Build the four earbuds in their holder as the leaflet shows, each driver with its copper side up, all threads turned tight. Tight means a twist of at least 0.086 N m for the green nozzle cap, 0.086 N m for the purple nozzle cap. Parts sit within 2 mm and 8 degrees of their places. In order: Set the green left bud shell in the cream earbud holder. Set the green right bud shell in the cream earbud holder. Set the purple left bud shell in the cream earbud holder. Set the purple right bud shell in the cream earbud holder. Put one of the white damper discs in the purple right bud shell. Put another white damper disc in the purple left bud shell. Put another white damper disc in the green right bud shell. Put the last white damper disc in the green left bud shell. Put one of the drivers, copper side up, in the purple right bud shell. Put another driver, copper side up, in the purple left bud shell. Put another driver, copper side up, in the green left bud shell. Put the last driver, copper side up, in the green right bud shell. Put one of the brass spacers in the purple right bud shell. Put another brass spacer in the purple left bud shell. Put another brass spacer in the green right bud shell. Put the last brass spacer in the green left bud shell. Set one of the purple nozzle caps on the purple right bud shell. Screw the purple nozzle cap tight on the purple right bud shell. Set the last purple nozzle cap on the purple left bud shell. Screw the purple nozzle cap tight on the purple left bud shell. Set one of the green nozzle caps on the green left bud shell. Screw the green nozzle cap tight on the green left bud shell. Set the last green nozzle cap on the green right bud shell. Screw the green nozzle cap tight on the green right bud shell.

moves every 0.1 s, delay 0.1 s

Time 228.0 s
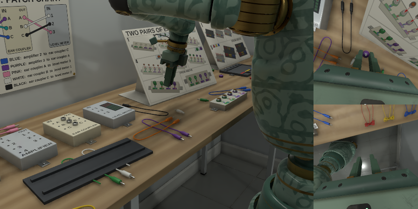C521 R652556570500600500563500578025e716515539 L513579517481598510548500588019e481502457

L551499517
L550499518
L550499519
L551499519
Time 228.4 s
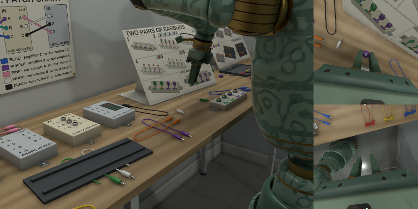C521 R652556570500600500563500578025e716515539 L536579524481598510548501588019e493500476

L550500519
L550500519
L550502519
L548504518
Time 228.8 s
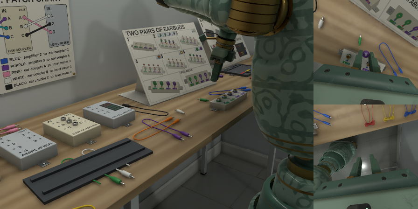C521 R652556570500600500563500578025e716515539 L558580532481598509548501588019e511500491

L541510515
L532515512
L519519507
L507519503
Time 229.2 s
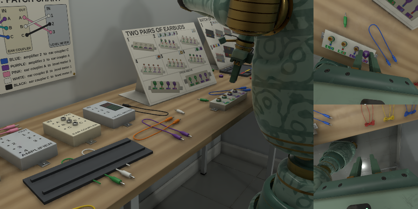C521 R652556570500600500563500578025e716515539 L577584539481598509548501588019e528504500

L501513501
hold
hold
hold
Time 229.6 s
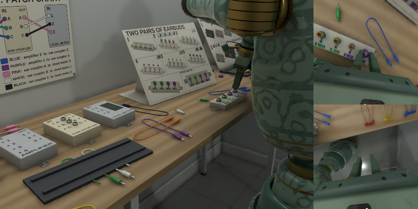C521 R652556570500600500563500578025e716515539 L579590540482598510548500588019e530508501

hold
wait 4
L501501499505500508500
L501501498509500516500
L502501498507500512500
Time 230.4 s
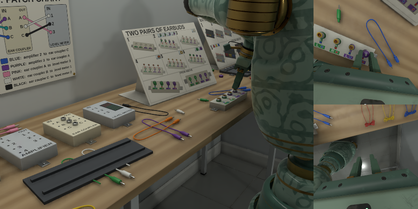C521 R651556570500600500563500578025e716515539 L579590539474596514548500588019e533507501

L501502499
L498502500
L498501500499500499500
L499500500497500495500e489507498
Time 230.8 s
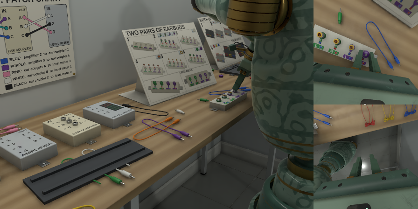C521 R651556570500600500563500578025e716515539 L578591539468593518548500588019e538506503

L500500500495500491500
L499501500495500490500
L499502500496500491500
hold
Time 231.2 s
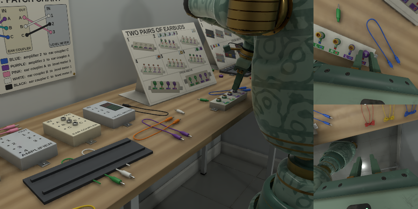C521 R651556570500600500563500578025e716515539 L578591539479597512548500588019e532509501

L500500499499500499500
hold
hold
hold
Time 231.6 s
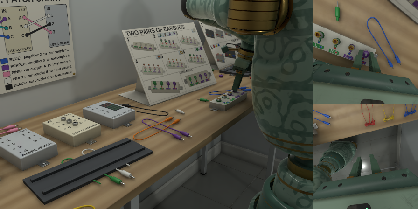C521 R652556570500600500563500578025e716515539 L578591539482598510548500588019e530510501

hold
hold
L501500499
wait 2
L500499499
hold
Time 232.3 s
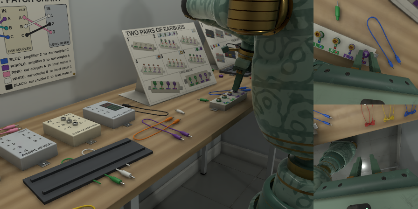C521 R652556570500600500563500578025e716515539 L579591539482598510548500588019e530510501

hold
L500501500
L500502500
hold
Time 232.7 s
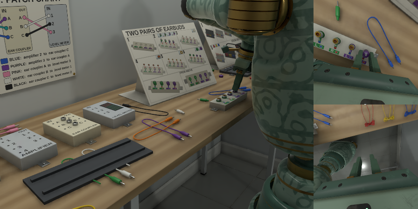C521 R652556570500600500563500578025e716515539 L579592539482598510548500588019e530510501

L500500499500500500510
L500500499500500500507
hold
hold
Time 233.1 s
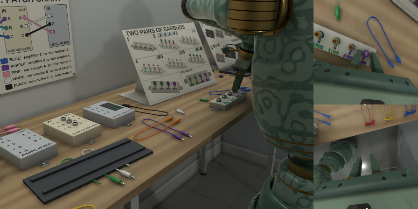C521 R652556570500600500563500578025e716515539 L579592539481598510548500588028e530510501

L500500500499500499500
L500500500497500495500
L500500499495500490500
L499500499494500488500
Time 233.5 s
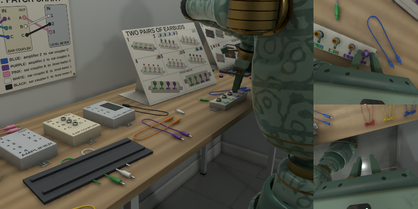C521 R652556570500600500563500578025e716515539 L579592539485598508548501588026e529511500

L499500500494500488500
hold
L500500500499500498500
L501500499
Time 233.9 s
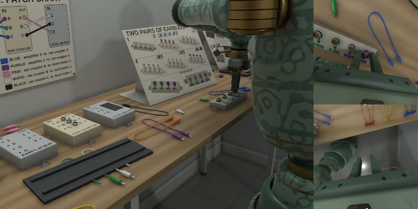C521 R651556570500600500563500578025e716515539 L578592539500600500548500588026e523515498

hold
L500499499500500500484
hold
L500500500
L500500500
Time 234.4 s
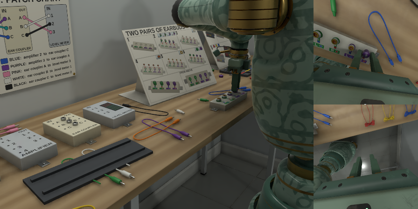C521 R652556570500600500563500578025e716515539 L578592539500600500548500587026e523515498

hold
hold
L500500499500504500500
L500500499500523500500
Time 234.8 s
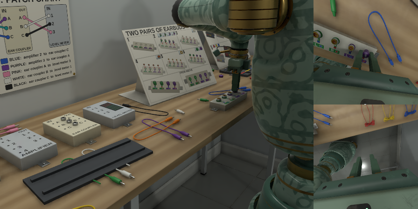C521 R652556570500600500563500578025e716515539 L578592539500600500549500587019e523515498

L500500499500544500500
L500500499499553500500
L500500499499554500500
L500501499499555500500
